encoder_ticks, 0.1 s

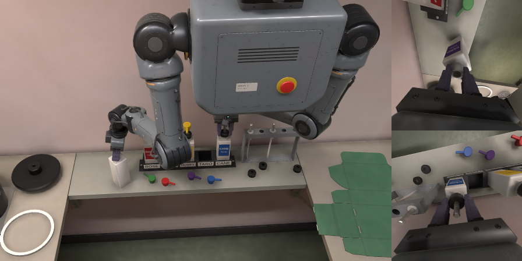R joints 1 0 -39 79 -3 -81 42, 343 -2 191, 0 0 -100, 1 100 0, 37. L joints -16 -7 25 93 28 -68 36, 262 441 175, 0 21 -98, -100 2 0, 27. Torso joints 764. Base. Camera -805 222 1336, 71 -6 -70, -8 -100 1
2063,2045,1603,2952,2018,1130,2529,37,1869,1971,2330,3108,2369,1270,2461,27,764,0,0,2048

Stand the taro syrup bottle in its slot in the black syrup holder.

2044,2020,1601,2949,2184,1138,2696,0,1869,1971,2330,3109,2369,1270,2461,0,764,0,0,2048
